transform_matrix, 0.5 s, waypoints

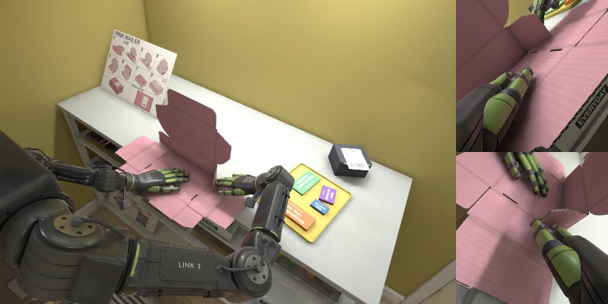R 520 -250 822, 1 3 -100, 11 99 3, 30, tips 57 104 74, 24 143 97, 5 154 102, -17 142 101, -40 123 85. L 413 -3 773, 32 -16 -93, -84 40 -36, 30, tips 55 -104 75, 27 -143 97, 4 -153 102, -18 -145 97, -39 -121 88. Base. Camera 6 -512 1565, 63 40 -67, 58 -81 7
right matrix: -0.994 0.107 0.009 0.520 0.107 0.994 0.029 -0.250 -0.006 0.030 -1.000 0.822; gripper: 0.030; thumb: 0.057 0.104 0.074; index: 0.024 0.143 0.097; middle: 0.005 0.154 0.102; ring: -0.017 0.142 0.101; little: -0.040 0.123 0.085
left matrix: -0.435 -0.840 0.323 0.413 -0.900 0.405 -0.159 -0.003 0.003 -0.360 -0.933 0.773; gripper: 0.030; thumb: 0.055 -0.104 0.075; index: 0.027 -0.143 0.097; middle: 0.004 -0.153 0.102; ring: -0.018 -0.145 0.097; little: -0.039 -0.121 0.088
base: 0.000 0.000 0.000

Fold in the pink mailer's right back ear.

right matrix: -0.995 0.101 0.005 0.480 0.101 0.995 0.010 -0.182 -0.004 0.010 -1.000 0.821; gripper: 0.029; thumb: 0.056 0.104 0.074; index: 0.027 0.143 0.097; middle: 0.004 0.152 0.103; ring: -0.018 0.145 0.097; little: -0.040 0.124 0.084
left matrix: -0.430 -0.865 0.259 0.410 -0.903 0.409 -0.133 -0.001 0.009 -0.291 -0.957 0.760; gripper: 0.014; thumb: 0.056 -0.104 0.075; index: 0.027 -0.142 0.099; middle: 0.004 -0.135 0.119; ring: -0.017 -0.143 0.100; little: -0.040 -0.123 0.085
